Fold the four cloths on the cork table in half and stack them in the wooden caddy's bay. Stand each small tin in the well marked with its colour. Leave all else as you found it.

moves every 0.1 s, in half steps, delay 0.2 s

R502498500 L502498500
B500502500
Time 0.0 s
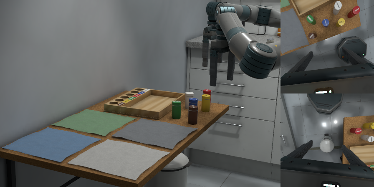C515 R591610816500600500437500422128e661554864 L584607708500600500563500578128e600569630

B501506501
L502498498 B503512502
B505519504
B506526505
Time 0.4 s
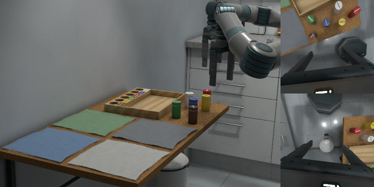C515 R589610814500600500437500422128e658554862 L583607706500600500562500578128e598569628

B507532506
B509537507
B510542508
B511547508
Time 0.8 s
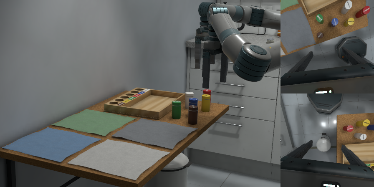C515 R577610803500600500439500421128e646554853 L573607695500600500561500579128e590570618

B512551509
B512555511
B513559512
B514563511
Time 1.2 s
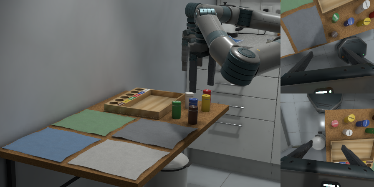C515 R558610786500600500441500419128e626554837 L557607678500600500559500581128e576569601

B515565512
B515567513
R504498501 B515569513
B516570512
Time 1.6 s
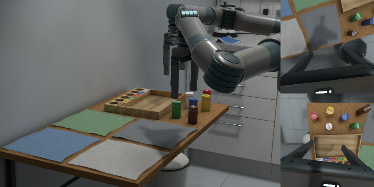C515 R538610765500600500444500417128e607554821 L540607657500600500556500583128e564569584

B516570513
B516569513
B515568513
B515567512
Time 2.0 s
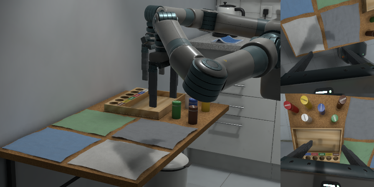C515 R511610736500600500447500415128e574554792 L517607627500600500553500585128e542569552

B514565512
B514562512
B513559512
B513555510
